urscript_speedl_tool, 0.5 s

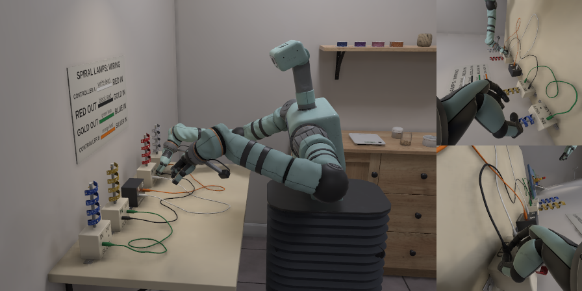R -260 625 1676, -48 88 6, -11 0 -99, 2, tips 16 28 90, 16 48 92, 6 37 53. L -131 418 1075, -68 72 -12, 18 1 -98, 15, tips 14 -20 91, 14 -59 91, 5 -36 62. Base. Camera 659, 0 28 96, 100 0 0

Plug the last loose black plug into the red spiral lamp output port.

speedl(in_tool([-0.009, -0.003, 0.006, 0.00, 0.00, 0.00]), a=5) # right
rq_move(253) # right
set_thumb([0.000, 0.000, 0.000]) # right
set_index([0.000, 0.000, 0.000]) # right
set_middle([0.000, 0.000, 0.000]) # right
speedl(in_tool([0.000, 0.000, 0.000, 0.00, 0.00, 0.00]), a=5) # left
rq_move(208) # left
set_thumb([0.000, 0.000, 0.000]) # left
set_index([0.000, 0.000, 0.000]) # left
set_middle([0.000, 0.000, 0.000]) # left
set_base([0.000, 0.000, 0.000])
